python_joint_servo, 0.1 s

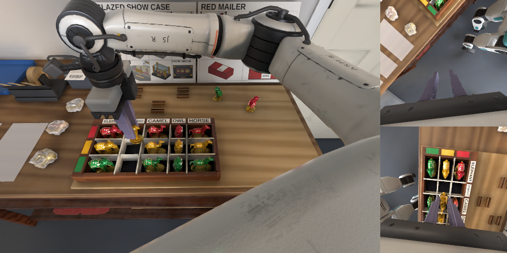R joints 85 12 -81 87 -95 98 11, 456 -10 136, -1 -1 -100, 89 -46 0, 23. L joints 82 83 -56 121 103 -112 159, 328 382 241, 0 0 -100, -88 -47 0, 32. Torso joints 336. Base. Head -25 53. Camera 137 -31 517, 55 -26 -79, -42 -91 0
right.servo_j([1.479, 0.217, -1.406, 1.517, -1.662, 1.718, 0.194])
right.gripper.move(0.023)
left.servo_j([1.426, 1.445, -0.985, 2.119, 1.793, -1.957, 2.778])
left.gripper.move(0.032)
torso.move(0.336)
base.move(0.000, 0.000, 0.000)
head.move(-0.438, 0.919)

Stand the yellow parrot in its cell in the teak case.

right.servo_j([1.453, 0.145, -1.435, 1.415, -1.700, 1.669, 0.111])
right.gripper.move(0.000)
left.servo_j([1.427, 1.444, -0.984, 2.120, 1.795, -1.957, 2.779])
head.move(-0.435, 0.919)
